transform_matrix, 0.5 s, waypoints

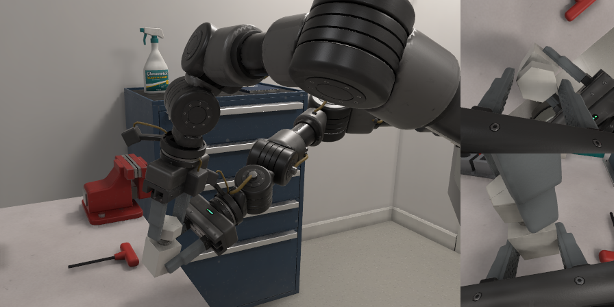R 631 321 69, 55 74 -39, 83 -48 27, 43. L 616 333 137, 27 -7 -96, -13 -99 4, 57. Camera 298 928 435, 32 -91 -26, -94 -33 0
right matrix: -0.006 0.834 0.551 0.631 0.477 -0.482 0.735 0.321 0.879 0.267 -0.395 0.069; gripper: 0.043
left matrix: 0.955 -0.131 0.265 0.616 -0.116 -0.991 -0.072 0.333 0.272 0.038 -0.961 0.137; gripper: 0.057

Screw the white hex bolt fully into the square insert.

right matrix: -0.007 0.834 0.551 0.631 0.476 -0.482 0.736 0.321 0.879 0.267 -0.394 0.070; gripper: 0.034
left matrix: 0.534 0.803 0.264 0.616 0.841 -0.536 -0.073 0.333 0.083 0.261 -0.962 0.137
